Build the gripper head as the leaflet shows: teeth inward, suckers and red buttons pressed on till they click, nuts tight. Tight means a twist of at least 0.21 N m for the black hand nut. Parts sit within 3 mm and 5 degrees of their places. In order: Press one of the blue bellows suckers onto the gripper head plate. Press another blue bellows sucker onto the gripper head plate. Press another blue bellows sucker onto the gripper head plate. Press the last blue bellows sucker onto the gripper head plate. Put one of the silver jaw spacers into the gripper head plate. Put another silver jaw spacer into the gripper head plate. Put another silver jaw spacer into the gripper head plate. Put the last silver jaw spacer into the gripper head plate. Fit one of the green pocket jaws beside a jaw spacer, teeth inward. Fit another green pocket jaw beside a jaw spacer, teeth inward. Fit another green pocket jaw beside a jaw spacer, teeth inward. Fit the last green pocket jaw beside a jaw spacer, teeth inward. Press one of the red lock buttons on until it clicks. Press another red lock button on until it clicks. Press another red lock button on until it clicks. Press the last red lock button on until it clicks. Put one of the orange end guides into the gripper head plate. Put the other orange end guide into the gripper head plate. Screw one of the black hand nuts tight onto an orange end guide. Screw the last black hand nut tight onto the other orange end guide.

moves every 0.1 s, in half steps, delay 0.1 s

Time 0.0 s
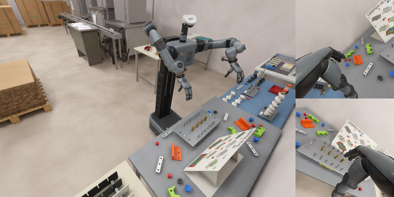C538 R577659467499600500554500416096t517487622i529606624m506607625r482607621e508558535 L683644502500600501445499584096t517513622i529394623m506393625r482393621e710597603

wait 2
Lr501511502
Lr504542495
Lr505563468
Lr504553450
Lr501525456
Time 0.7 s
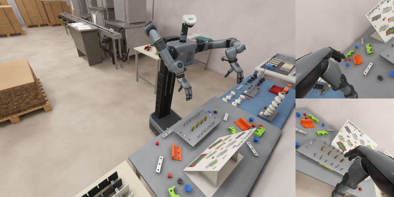C538 R577659467499600500554500416096t517487622i529606624m506607625r482607621e508558535 L683644502500600501445499584096t517513622i529394623m506393625r487448605e710597603

Lr500505477
Lr500501493
Lr500500495
R500486496500498500500e510490510 L490506496t500494502i499506501m500506500r500499496
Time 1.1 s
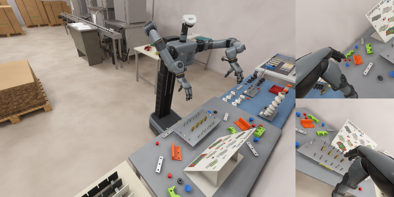C538 R577659467499600500554500416096t517487622i529606624m506607625r482607621e508558535 L683644502500600501445499584096t517513622i529394623m506393625r487461570e710597603

R498464488500496500500e512484522 L476516487500498500500t500489502i499511501m500512500
R497450476500490500500e504490520 L466528481500496500500t500488502i499511501m500512500
R497450464498484500500e476514501 L462542479t500488500i499512500m500512500
R495452456498480500500e440550479 L461552477500496500500t500490500i499512500m500512500
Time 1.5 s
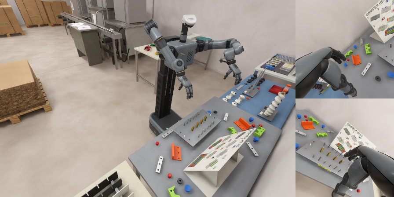C538 R577650462500600500560500420096t517487622i529606623m506607625r482607621e508557538 L677649499500600501444499583077t517500624i528407625m506406625r487460567e709599596

R491454446500476500500e425580460 L455566475500496500500t500491499i499511500m500512500
R487456440502468502500 L449576471500496500500t500489500i499509500m500511500
R487460446500464502500 L449584471500496502500t500493500i500502500m500502500r500500499
R489462454500464500500 L453584473498496502500t500499500i500501500m500501500r500501500
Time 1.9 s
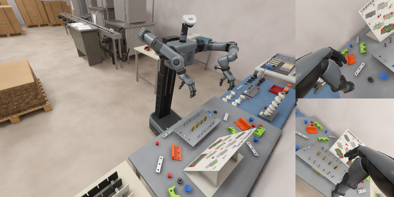C538 R574640451500600500576500435096t517487622i529606623m506607625r482607621e495574529 L667665493499600501441498581053t517488624i527419625m506419625r487460567e705606585

R489466468500466500500 L455588477498496500500t500497500i500502500m500502500r500501500
R486468484498466502500 L457588477498496500500t500492499i500506499m500506499r500500499
R480472498498466502500 L457588477498496500500t500499500i500501500m500501500r500499500
R478474510500466500500 L458590479500496500500t500496500i500503500m500503500
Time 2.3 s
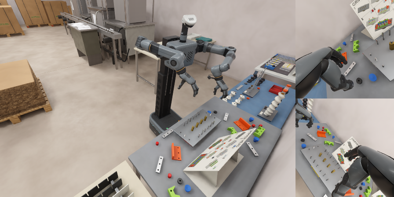C538 R572634446500600500589500454096t517487622i529606623m506607625r482607621e493582524 L658682488499600501439499579045t517484623i526422624m506422624r487460566e699616574

R477476524500466500500 L462590481500496500500t500502500i500499500m500499500r500500501
R479478536500466500500 L468588483
R479478546500466500500 L478578490498498500500m500499500
R479480550500468500500 L486566494i500499500
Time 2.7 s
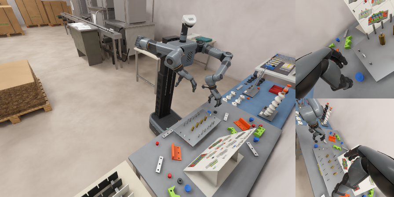C538 R567629453501600500598499481096t517487622i529606623m506607625r482607621e492578528 L650703484499600501437499578047t517485623i526422624m506421624r487460567e691625567

R481486546500474502500 L494552498
R483490538502480502500 L498542500
R490496522 L500522500
R496498506500496500500 L500508500
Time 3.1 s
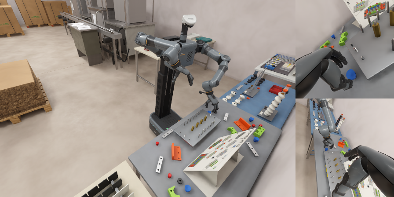C538 R564626460500600500600500496096t517487622i529606623m506607625r482607621e492575532 L649712484499600501437499578048t517485623i526421624m506421624r487460567e688630566

hold
hold
L502510500500500502500
L506522500
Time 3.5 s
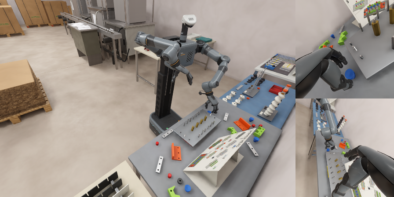C538 R563626460500600499600500496096t517487622i529606623m506607625r482607621e492575532 L649713483499600501437499578048t517485623i526421624m506421624r487460567e688630566

L504528500
L502528500
L498522500
R500500502 L500516500
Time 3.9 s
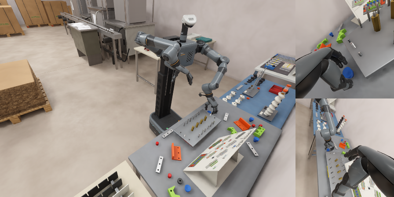C538 R563626460500600500600500496096t517487622i529606623m506607625r482607621e492575532 L650719483498600501437498578048t517485623i526421624m506421624r487460567e687633566

L500508502
hold
hold
R500500500
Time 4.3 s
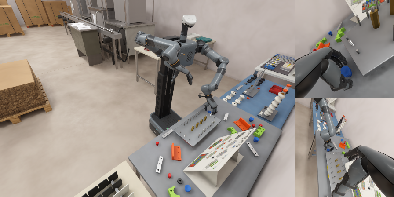C538 R563626461500600500600500496096t517487622i529606623m506607625r482607621e492575533 L650720484498600501437499578048t517485623i526421624m506421624r487460567e687634566

Lt500497500i500503500m500503500
Lt500495500i500505500m500505500
hold
Lt500496500i500504500m500505500
Lt500496500i500504500m500505500
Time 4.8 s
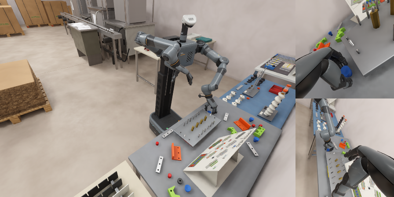C538 R563626461500600500600500496096t517487622i529606623m506607625r482607621e492575533 L650720484498600501437499578037t517480623i526427624m506427624r487460567e687634566

Li500504500m500505500
Lt500497500i500504500m500505500
Lt500496500i500504500m500505500
L500500500i500504500m500505500
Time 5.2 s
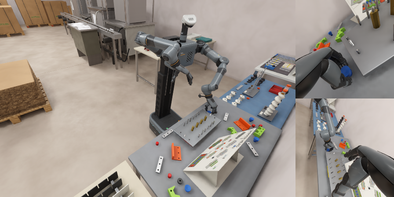C538 R563626461500600500600500496096t517487622i529606623m506607625r482607621e492575533 L650720484498600501437499578029t517477623i526431624m506433624r487460567e687633566

Lt500496500i500504500m500505500
Lt499500500i500499500m500501500
Lt500491498i500503499m500503498r500500499
L500496500t501482495i499507498m500507497r500500497
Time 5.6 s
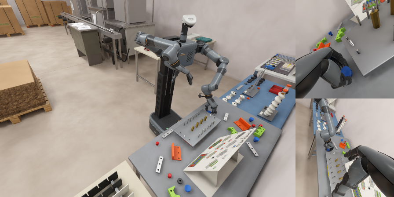C538 R563626461500600500600500496096t517487622i529606623m506607625r482607621e492575533 L650720484498600501437499578026t517476624i525432624m506434625r487460567e687633566

L500488500t503476493i499511497m500511496e504500504
L500474500t503479494m500511496r500500497
L500454502t503479494i499512497m500512496r500500497
L502434500m500512495r500500497
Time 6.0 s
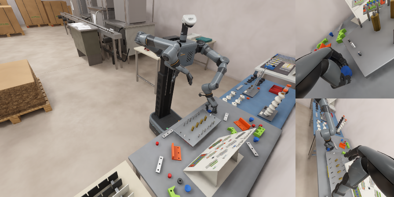C538 R563626461500600500600500496096t517487622i529606623m506607625r482607621e492575533 L650714484498600500437499578023t517473623i525433624m506435624r487460563e688631567

L502428500r500500497
L500426500r500500497
L500426500
L500426500t502478493r500499497
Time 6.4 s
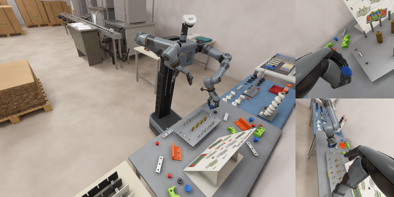C538 R563626461500600500600500496096t517487622i529606623m506607625r482607621e492575533 L650698484498600500437499578023t517473623i525433624m506435624r487460559e692623568

L502426500
L502432502
L500456500r500499499
L500484500
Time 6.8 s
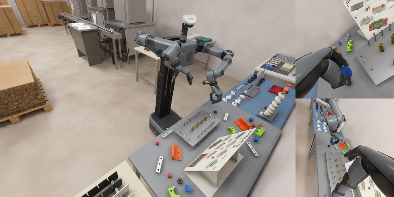C538 R563626461500600500600500496096t517487622i529606623m506607625r482607621e492575533 L650685484498600500437499578022t517473623i525433624m506435624r487458557e694616568

Le500510502
hold
hold
B500500499
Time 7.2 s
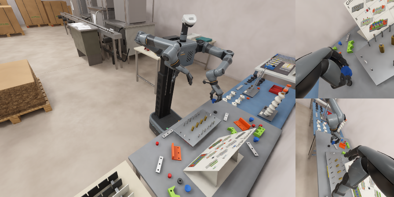C538 R564626461500600500600500496096t517487622i529606623m506607625r482607621e492574532 L650685483498600501437498578022t517473623i525433624m506435624r487458557e694618569

B500500493
B500500482
R498500500 B500500467
L496500500 B500500454
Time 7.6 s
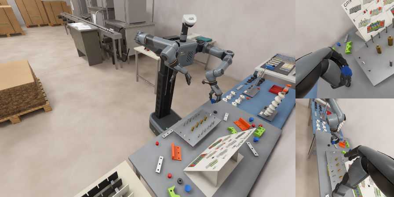C538 R557626462500600500600500492096t517487622i529606623m506607625r482607621e488574537 L645685480498600501441498580022t517473623i525433624m506435624r487458557e692618564

R494500500 B500500443
B500500435
R496500502500502500500 L498498500 B500500428
L498498500 B500500424
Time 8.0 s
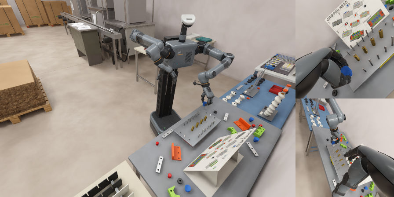C538 R530627469500600500596500473096t517487622i529606623m506607625r482607621e477574556 L620685471498600501457498590022t517473623i525433624m506435624r487458557e682618544

B500500423
B500500424
L500500500 B500500427
B500500432
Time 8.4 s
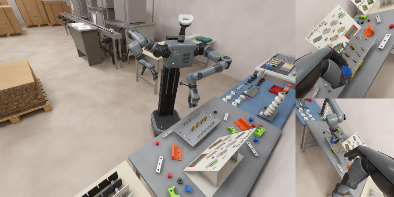C538 R497627486500600500586500449096t517487622i529606623m506607625r482607621e468574581 L584685466499600501480498598022t517473623i525433624m506435624r487458557e665618523

B500500440
R504498500 B500500451
L504500500 B500500463
Lt503478494r500499500 B500500476
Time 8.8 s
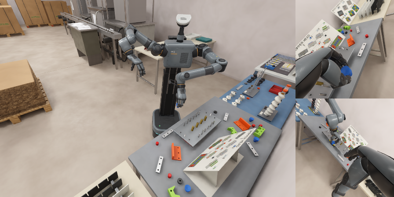C538 R481626499500600499578500438096t517487622i529606623m506607625r482607621e466574598 L565685467499600501494499600022t517473623i525433624m506435624r487458557e651618511

R504500498 B500500489
R504500496500498500500 L504500500 B506500496
B519500494
B535500488
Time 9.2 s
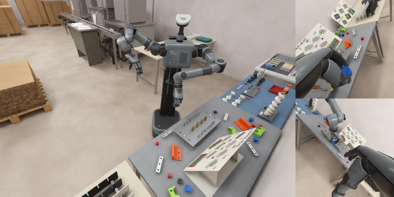C538 R480626499500600499578499437096t517487622i529606623m506607625r482607621e465574598 L563684465499600501496499600022t517473623i525433624m506435624r486457557e649618506

B547499482
L498508486 B553499479
R496504492 L498504492 B553499480
B549499483
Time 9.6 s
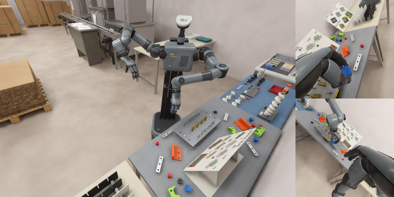C538 R472627481500600500574500433096t517487622i529606623m506607625r482607621e463574583 L553685443499600502501498600022t517473623i525433624m506435624r486457557e641618481

R504494510500500500500 B539499485
B524500491
hold
hold
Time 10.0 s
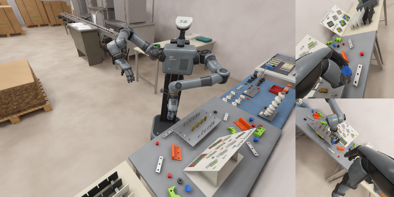C538 R467627473500600500572500431096t517487622i529606623m506607625r482607621e461574575 L547685433499600502504498600022t517473623i525433624m506435624r486457557e637618468

hold
R502498504
hold
hold
